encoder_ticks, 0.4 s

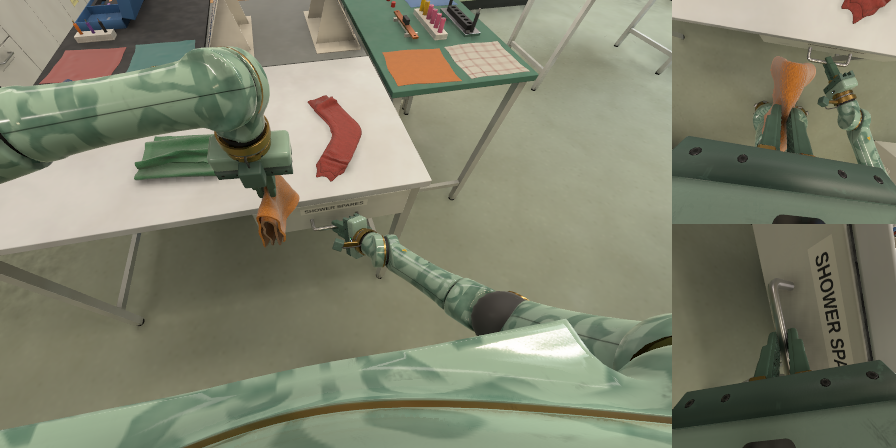R joints 22 11 -41 55 -138 5 -98, 538 -88 715, 74 43 -52, 57 2 82, 12. L joints 89 23 -88 106 111 -109 114, 444 57 1032, 14 0 -99, -6 -100 -1, 9. Torso joints 388. Base. Head -10 58. Camera 117 -12 1410, 52 -9 -85, -17 -98 0
2301,2173,1576,2670,482,2105,932,12,3056,2314,1043,3251,3314,808,3344,9,388,0,0,2048,1935,2707

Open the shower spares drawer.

2257,2171,1620,2715,443,2129,918,0,3058,2314,1042,3255,3315,808,3347,4,388,0,0,2048,1934,2707
